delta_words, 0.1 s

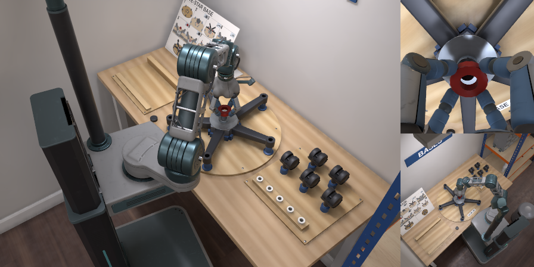R 81 1010 1085, 0 100 1, -72 1 -69, 45, tips 0 -31 157, 36 0 157, 0 33 157, -31 0 157. Base. Camera 1130, -1 73 68, 100 1 0

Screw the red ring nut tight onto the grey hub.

R left 1 near 1 tipnear 1 tipleft 1 close 15t500514494i477500491m500478490r523500490
